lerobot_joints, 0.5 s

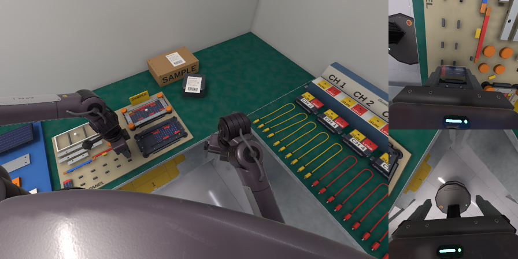R joints 0 0 -32 114 0 -114 32, 374 -33 142, 0 0 -100, 0 -100 0, 110. L joints 80 74 -116 106 -56 -12 73, 360 370 57, 0 0 -100, 72 69 0, 58. Torso joints 825. Camera 121 18 721, 51 11 -85, 21 -98 0
{"right_j1.pos": -0.3, "right_j2.pos": 0.1, "right_j3.pos": -32.2, "right_j4.pos": 113.9, "right_j5.pos": -0.2, "right_j6.pos": -113.6, "right_j7.pos": 32.4, "right_grip.pos": 100, "left_j1.pos": 80.2, "left_j2.pos": 74.1, "left_j3.pos": -116.3, "left_j4.pos": 106.4, "left_j5.pos": -56.1, "left_j6.pos": -12.2, "left_j7.pos": 73.3, "left_grip.pos": 53, "t1.pos": 825.4}

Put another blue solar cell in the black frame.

{"right_j1.pos": -0.2, "right_j2.pos": 0.2, "right_j3.pos": -32.5, "right_j4.pos": 114.2, "right_j5.pos": -0.2, "right_j6.pos": -113.8, "right_j7.pos": 32.6, "right_grip.pos": 100, "left_j1.pos": 82.2, "left_j2.pos": 54.6, "left_j3.pos": -115.2, "left_j4.pos": 95.5, "left_j5.pos": -58.9, "left_j6.pos": -7.5, "left_j7.pos": 83.9, "left_grip.pos": 49, "t1.pos": 824.3}
